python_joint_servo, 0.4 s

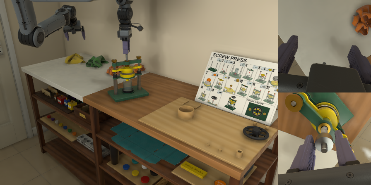R joints 85 10 -117 80 -62 0 66, 485 -52 280, 0 0 -100, -100 -9 0, 37. L joints 12 10 -2 94 3 -73 19, 608 324 320, 54 16 -83, 31 -95 2, 94. Torso joints 781. Base. Camera -896 -480 648, 89 23 -40, 24 -97 -2
right.servo_j([1.480, 0.177, -2.034, 1.396, -1.083, -0.007, 1.148])
right.gripper.move(0.037)
left.servo_j([0.209, 0.166, -0.040, 1.646, 0.054, -1.282, 0.324])
left.gripper.move(0.094)
torso.move(0.781)
base.move(0.000, 0.000, 0.000)

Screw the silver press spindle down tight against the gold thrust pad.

right.servo_j([1.583, 0.119, -2.208, 1.427, -0.942, 0.099, 0.370])
left.servo_j([0.209, 0.166, -0.040, 1.647, 0.054, -1.283, 0.324])
